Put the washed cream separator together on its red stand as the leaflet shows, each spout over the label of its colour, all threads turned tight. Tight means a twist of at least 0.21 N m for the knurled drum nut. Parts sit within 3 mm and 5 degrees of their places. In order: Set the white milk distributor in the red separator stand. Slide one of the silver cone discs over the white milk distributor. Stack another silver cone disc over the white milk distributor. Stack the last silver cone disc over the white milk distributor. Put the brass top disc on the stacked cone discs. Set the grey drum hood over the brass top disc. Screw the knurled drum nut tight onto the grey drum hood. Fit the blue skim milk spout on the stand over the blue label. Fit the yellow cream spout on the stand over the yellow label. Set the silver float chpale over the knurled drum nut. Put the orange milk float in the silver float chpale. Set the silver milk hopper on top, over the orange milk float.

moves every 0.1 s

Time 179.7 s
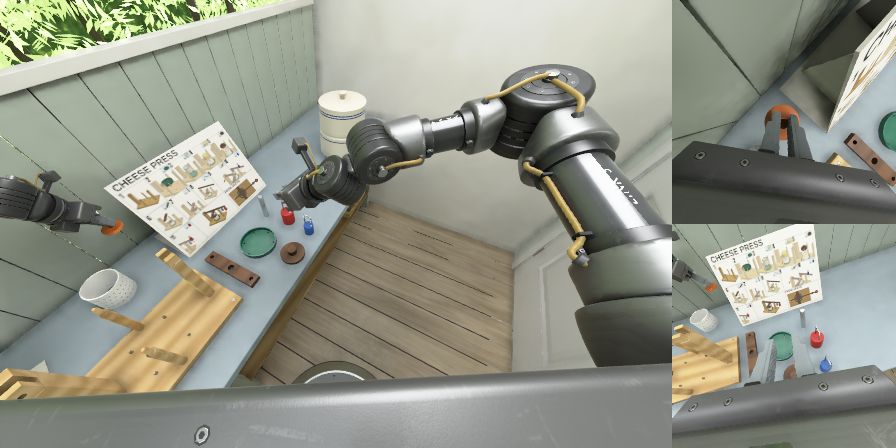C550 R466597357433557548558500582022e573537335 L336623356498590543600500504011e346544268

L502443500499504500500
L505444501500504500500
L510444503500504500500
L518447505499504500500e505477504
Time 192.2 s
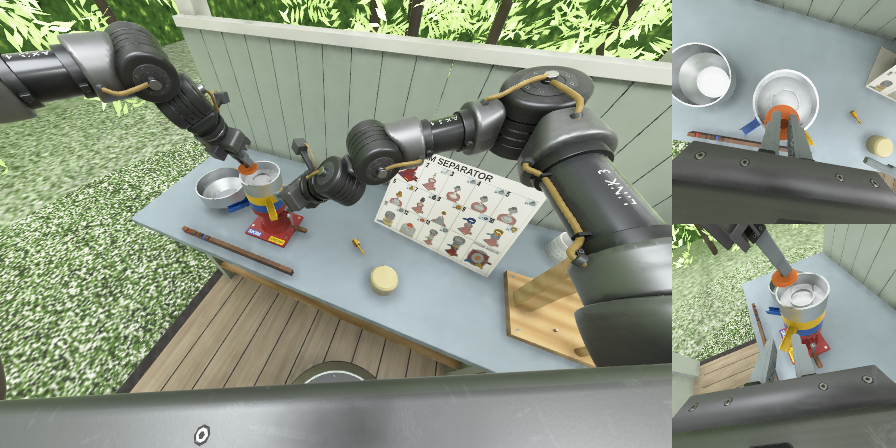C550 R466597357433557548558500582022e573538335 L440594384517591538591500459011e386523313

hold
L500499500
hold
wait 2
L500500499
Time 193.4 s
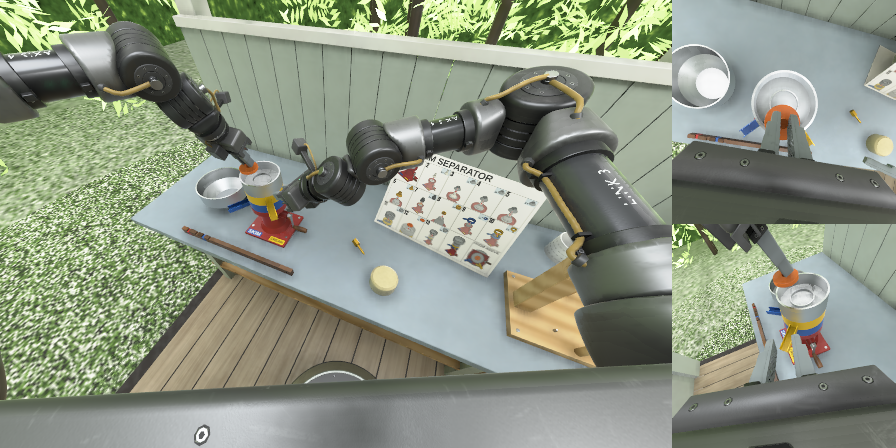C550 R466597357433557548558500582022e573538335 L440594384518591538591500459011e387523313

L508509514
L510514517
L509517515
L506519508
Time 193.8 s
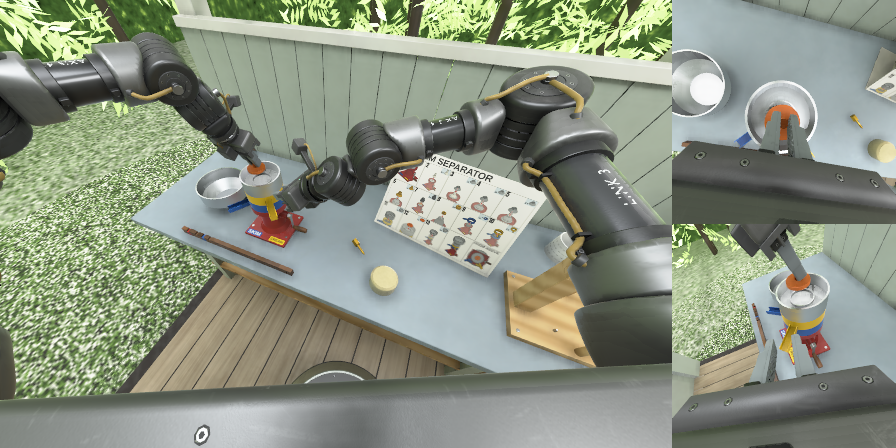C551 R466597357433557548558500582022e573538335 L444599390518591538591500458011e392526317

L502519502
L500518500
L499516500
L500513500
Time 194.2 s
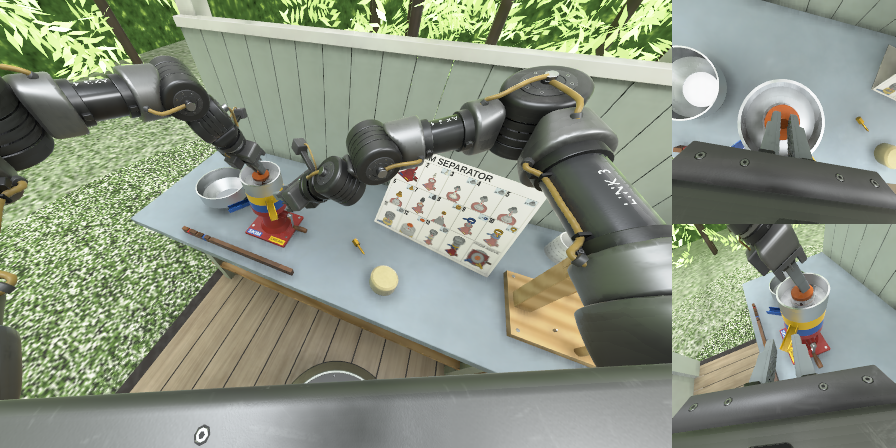C550 R466597357433557548558500582022e573538336 L444607391518591538591500458011e393531319

L500509500
L500505499
L500502499
hold
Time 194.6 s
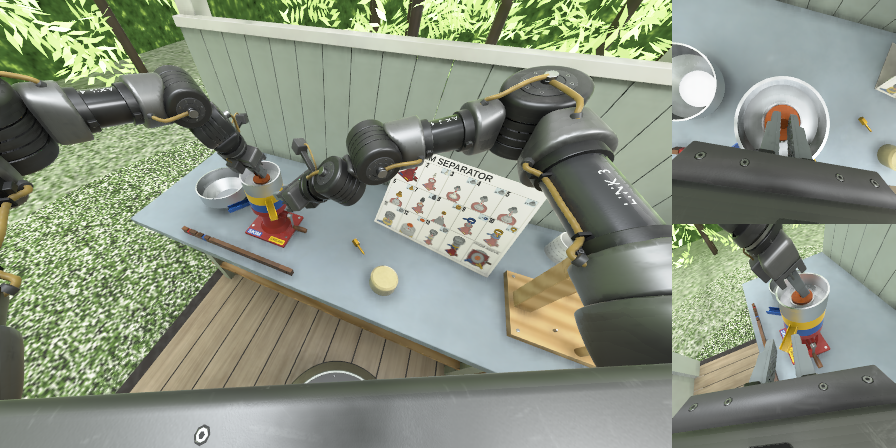C550 R466597357433557548558500582022e573538335 L444610391518591538591500458011e392533319

hold
L500497500
L500495499
L500498499
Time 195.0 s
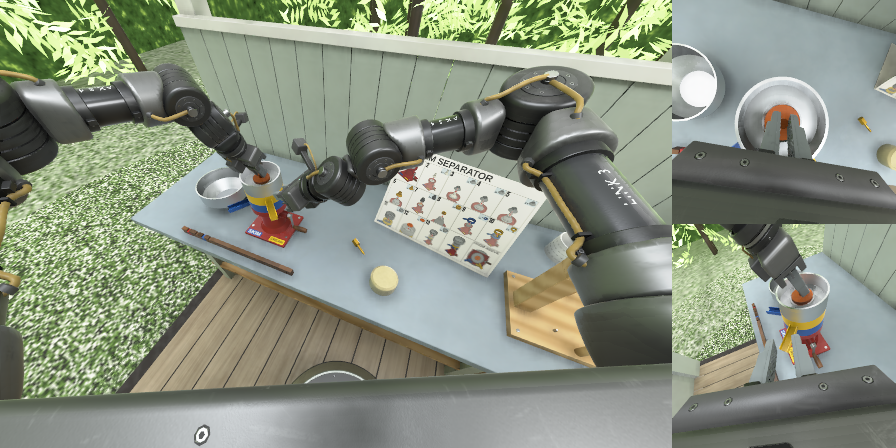C550 R466597357433557548558500582022e573538335 L444609390518591538591500458011e392532319

L500503499
L500504499
hold
hold
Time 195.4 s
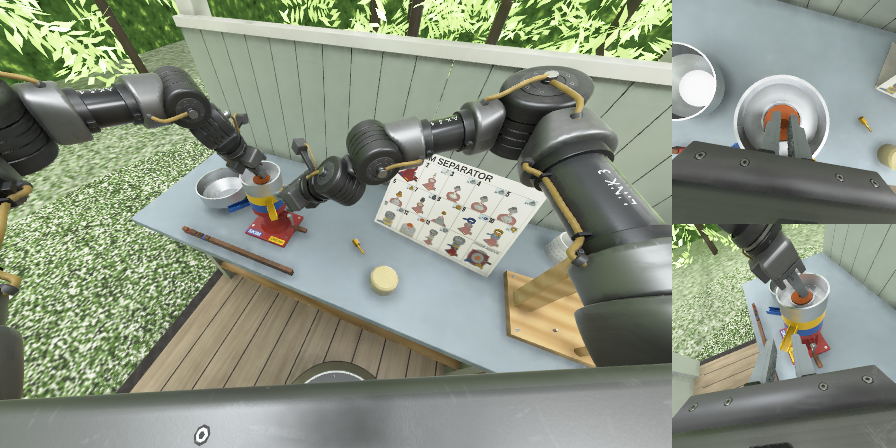C550 R466597357433557548558500582022e573538335 L444610390518591538591500458011e392533319

L500500500500500500525
hold
hold
hold
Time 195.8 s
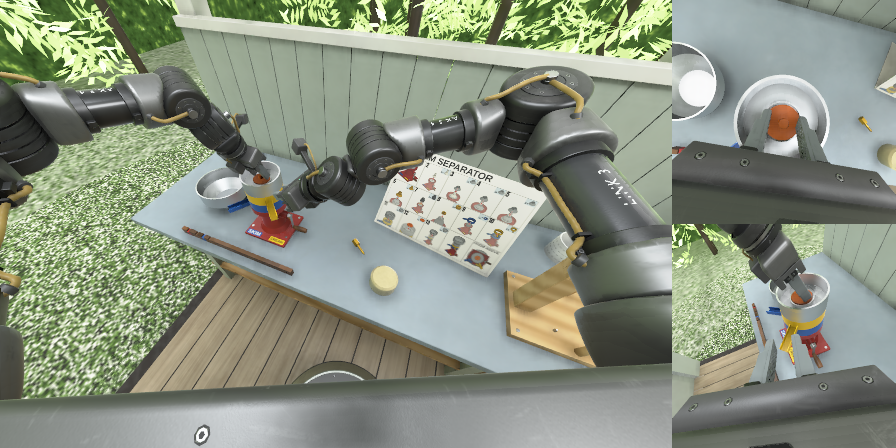C550 R466597357433557548558500582022e573538336 L444610390518591538591500458036e392533319

L500498500
L500488498
L497477498500499500500
L487468499501496500500
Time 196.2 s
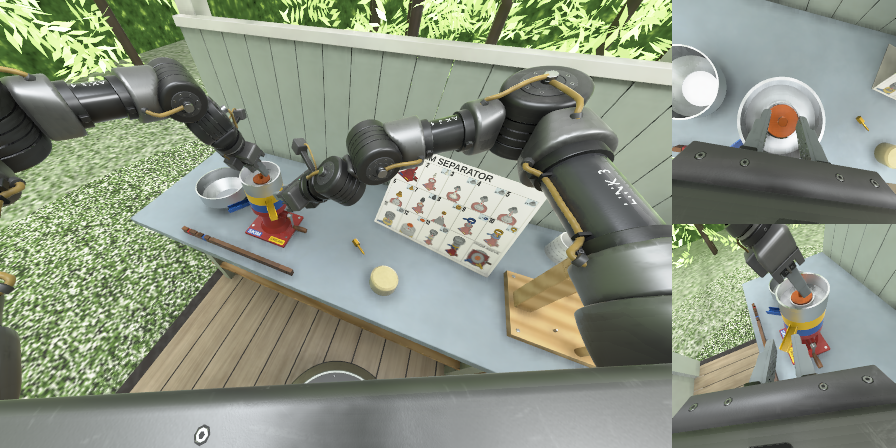C551 R466597357433557548558500582022e573538335 L444605390518591538591500458036e392530318

L475466502502492499500
L461476506504487498500e480489485
L451491510505484498500e476499484
L448503512506482499500e477506486
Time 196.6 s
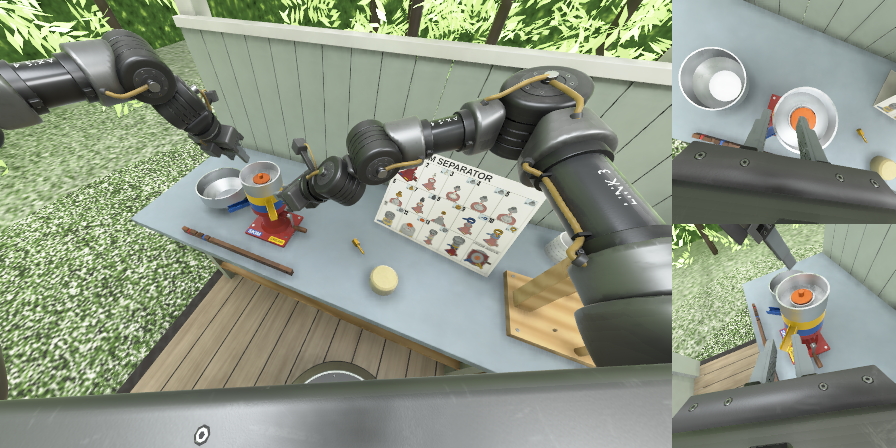C550 R466597357433557548558500582022e573538336 L429595392513588545596499474036e384526313

L449510512506482499500e480509488
L454516511506482500500e483513490
L456520510506482500500
L459525509506482500500
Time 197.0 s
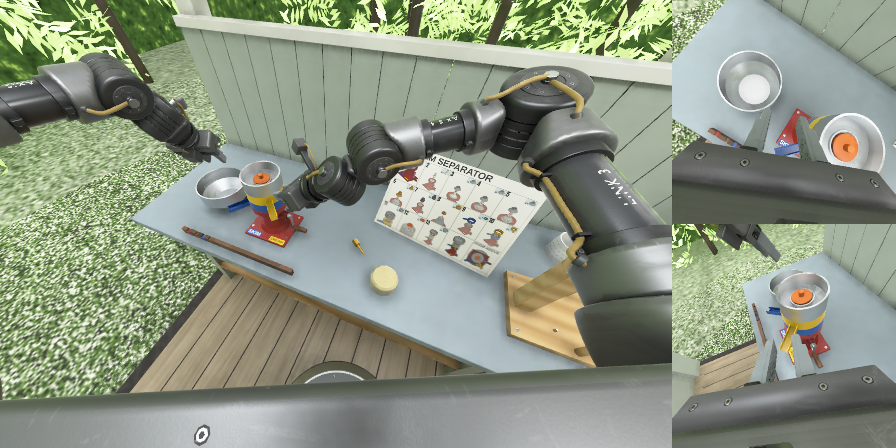C550 R466597357433557548558500582022e573538336 L410601397501584554600500499036e377531309

L459529508507481501500
L461534507507481501500
L463536507506482502500
L464538507506482502500
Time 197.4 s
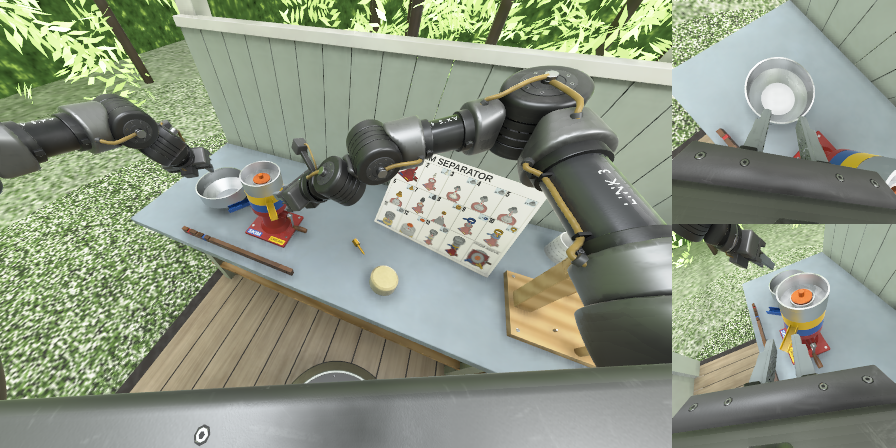C550 R466597357433557548558500582022e573538336 L393615400484579559597500526036e374541308

L466538507506482502500
L465540506506482503500
L467538506505483503500
L473531504504486503500
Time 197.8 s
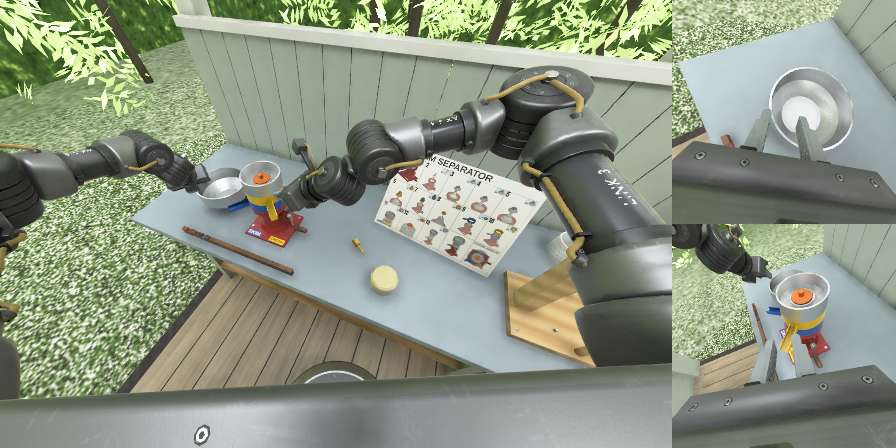C550 R466597357433557548558500582022e573538336 L378631403467573559587500549036e377553311

L481523503503490502500
L491512501502495501500
L497503500501498501500
L500499500
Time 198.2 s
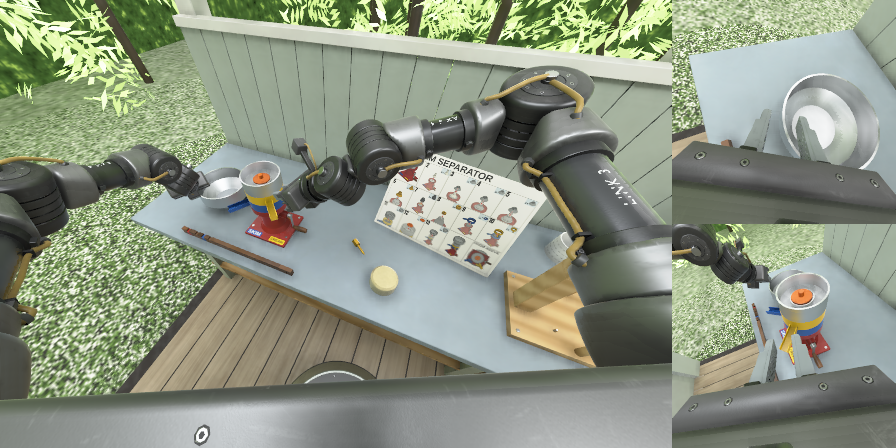C550 R466597357433557548558500582022e573538335 L373637404459571558582500558036e379558312

hold
hold
hold
L496503506
L492507513
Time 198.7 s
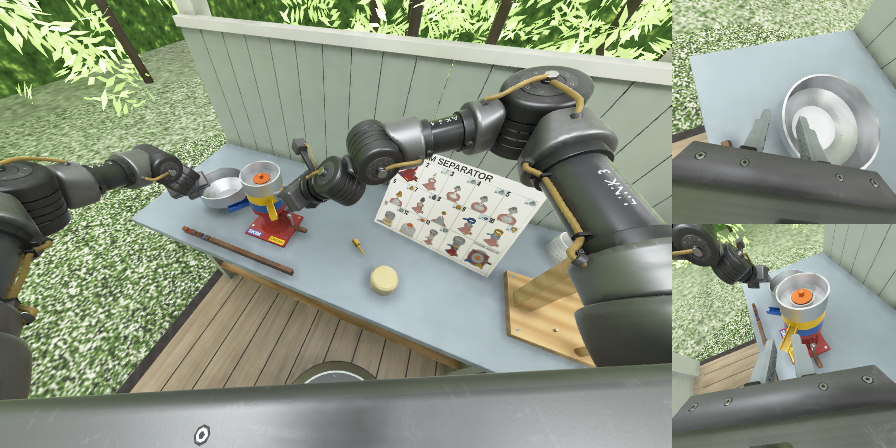C550 R466597357433557548558500582022e573538336 L373638405459571558582500558036e380558313

L489513517
L488518519
L490520515
L494520509
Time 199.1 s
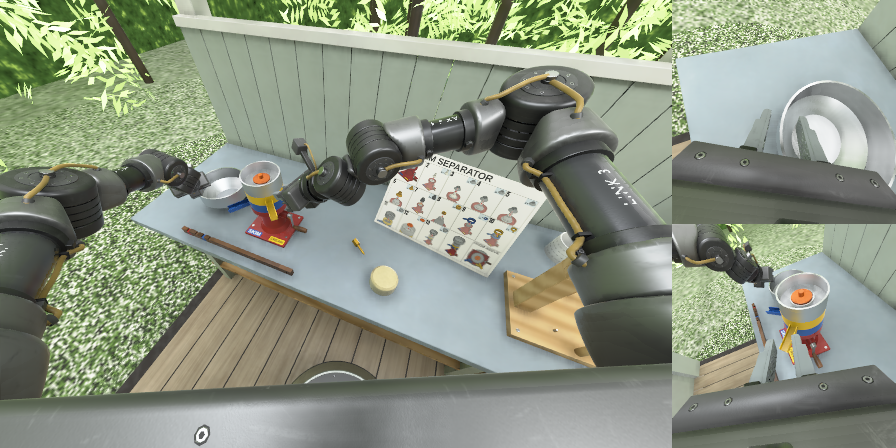C551 R466597357433557548558500582022e573538335 L368645412459571557582500558036e388565317

L496519505
L497517503
L499510502
hold
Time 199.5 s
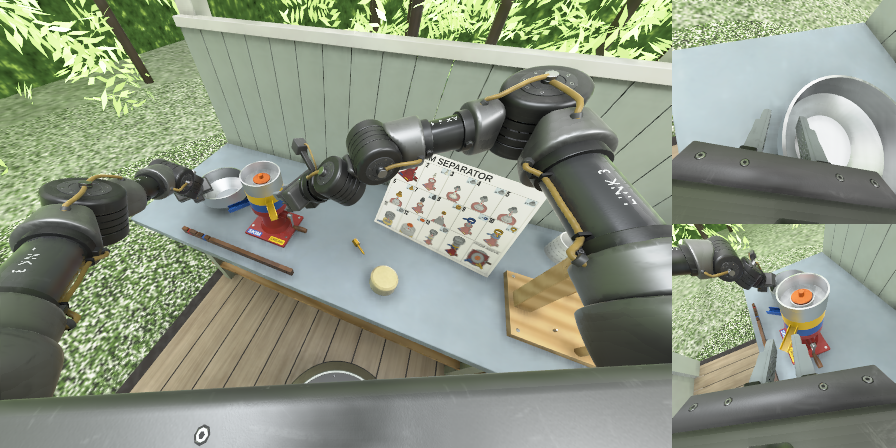C550 R466597357433557548558500582022e573538335 L367651413459571558582500558036e394572318

L500499500
hold
L500499499500500500464
hold
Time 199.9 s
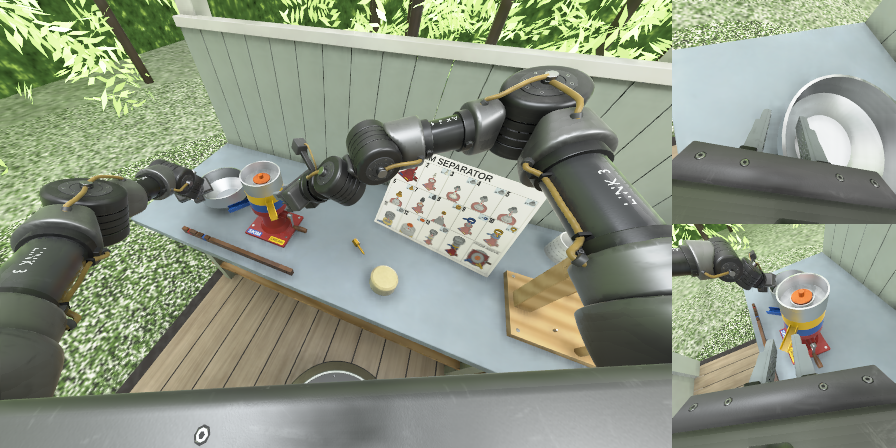C550 R466597357433557548558500582022e573538336 L367651413459571558582500558036e393572318

hold
hold
hold
hold
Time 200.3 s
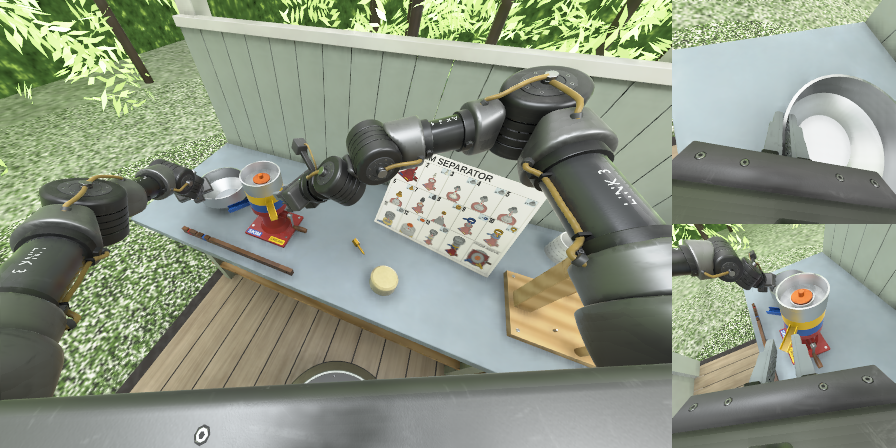C550 R466597357433557548558500582022e573538335 L367651413459571558582500558006e393572318

L500498500
L500489500
L500476500
L501459500e481466495
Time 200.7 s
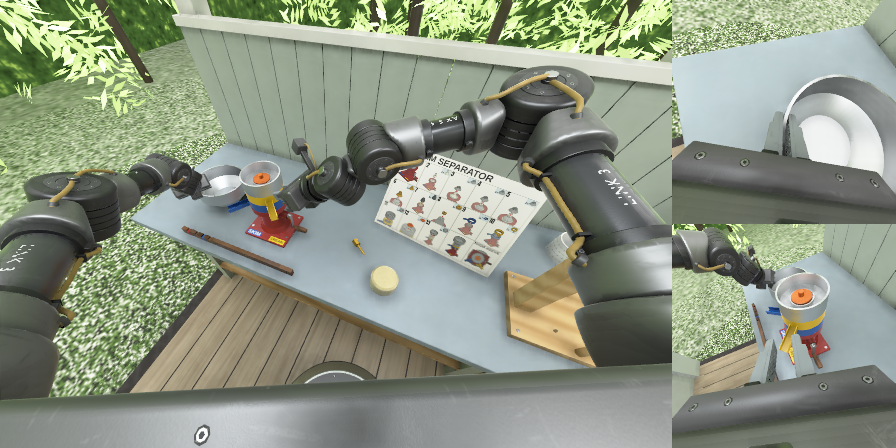C551 R466597357433557547558500582022e573538335 L367646413459571557582502557006e392568318

L504448498502502499500e477459494
L507443497502505499500e475459490
L511443497501508498500
L513444497501510498500
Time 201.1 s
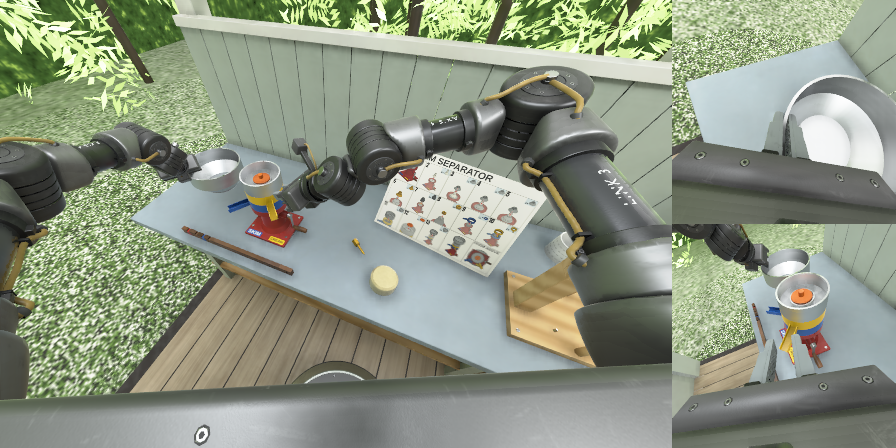C551 R466597357433557548558500582022e573538335 L370623412464571561587501550006e382552314

L514445497501511499500
L515445497501512499500
L516443496501512499500
L517445496501512499500
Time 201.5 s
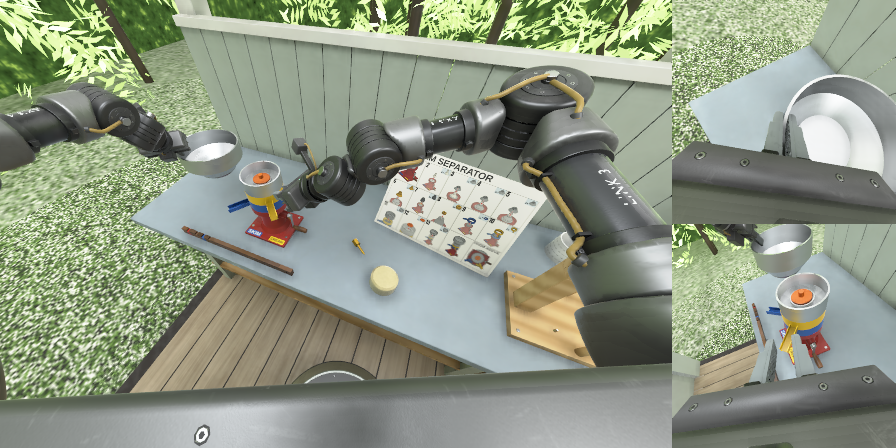C551 R466597357433557547558500582022e573538335 L376601410475571566594501534006e375539308

L519445495501512499500
L522447494501512498500e493470486
L528448492501513498500
L534454490501514499500
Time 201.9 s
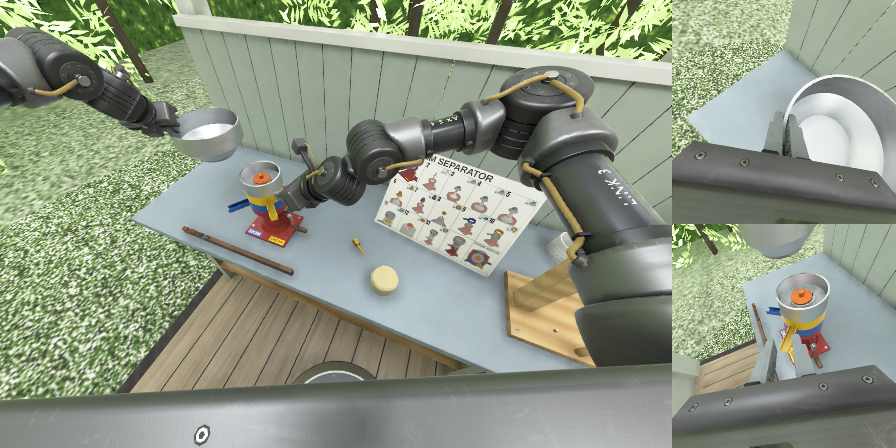C551 R466597357433557548558500582022e573538335 L386581408488571569599501516006e372527303

L540461488501514499500
L546473486501514499500
L551485484500513499500
L554494483500513499500
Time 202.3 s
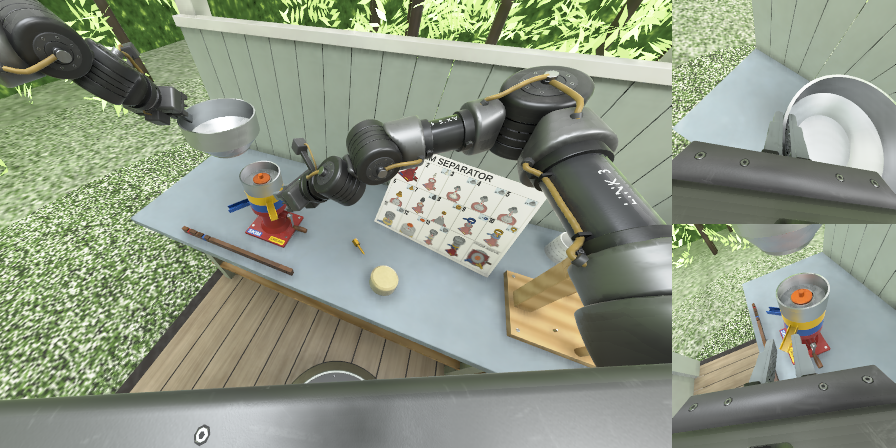C550 R466597357433557548558500582022e573538335 L405572402501571571600502497006e372521300

L553499483500512498500
L543504486500510498500e502499502
L531506489500507498500e502500502
L516504494500504498500
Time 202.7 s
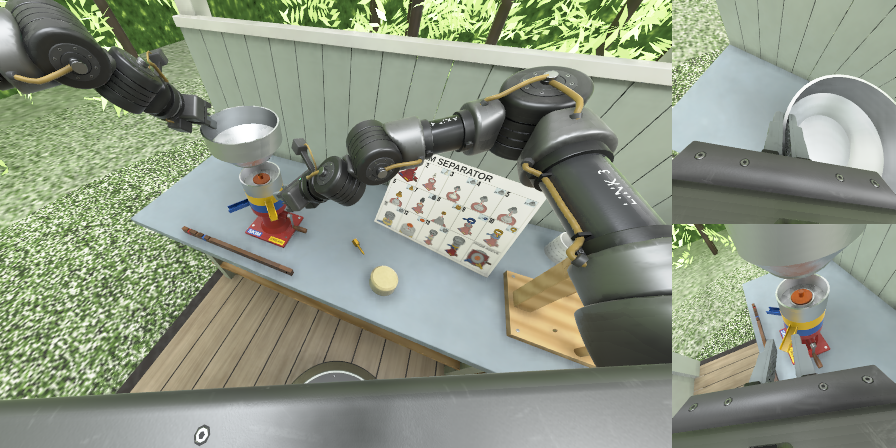C550 R466597357433557548558500582022e573538335 L420574396511571570599501484006e373520301

hold
hold
hold
L502504499500500500500
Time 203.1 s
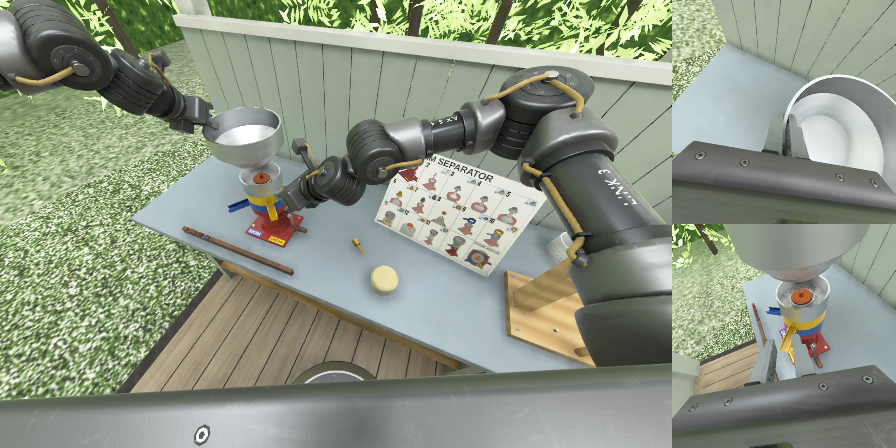C551 R466597357433557548558500582022e573538335 L421574396511571570599501483006e373520301

L504510499500500501500
L505518499500500502500
L504522499500500501500
L503521499500500501500
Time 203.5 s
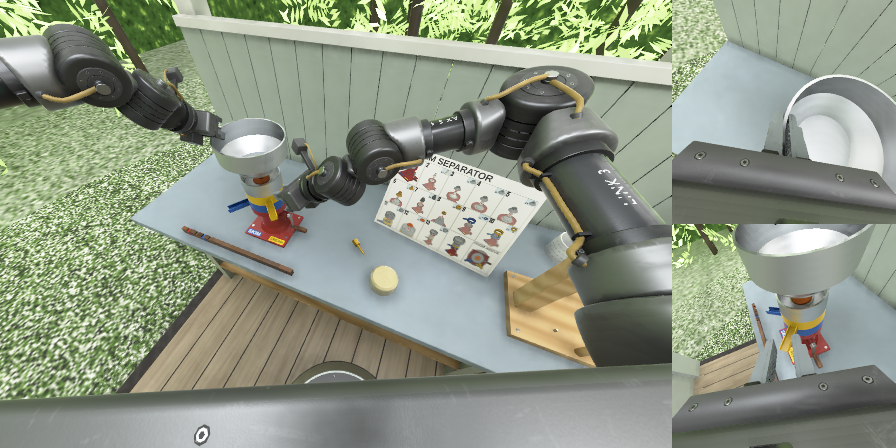C551 R466597357433557548558500582022e573538335 L422582396508571570599504484006e374523303

L501515499
L501509498
L501505498
L501505499500501497500
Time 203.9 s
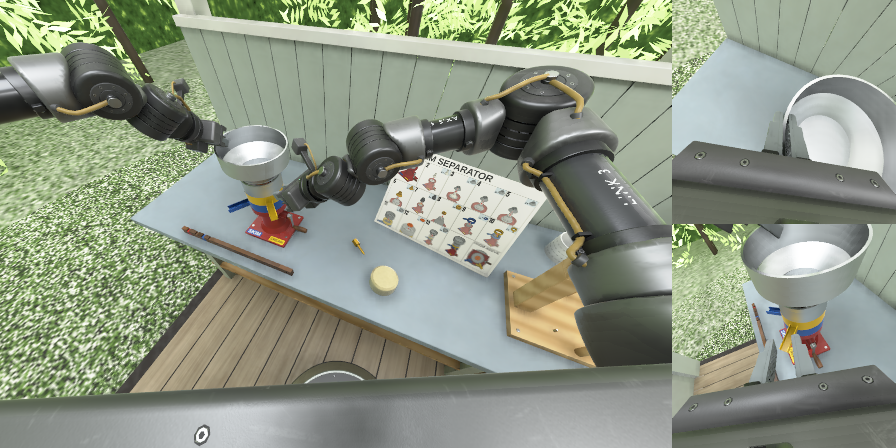C550 R466597357433557548558500582022e573538335 L423587396508571570599505484006e374526304

L501505499
L498506500499500495500
L498505500499500494500
L498503499
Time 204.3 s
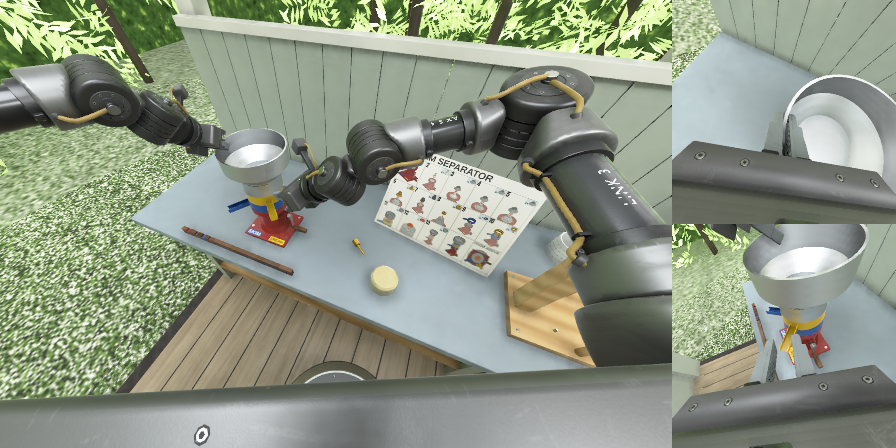C551 R466597357433557548558500582022e573538335 L422590397512571569599499483006e372529304

hold
hold
hold
hold
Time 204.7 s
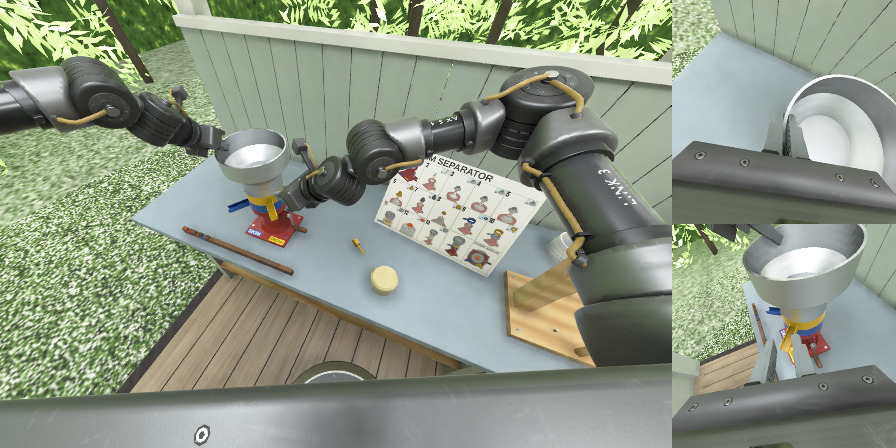C551 R466597357433557548558500582022e573538335 L422590396512571569599500483006e371529303

L501498499500500498500
hold
hold
L501499499500500500530
hold
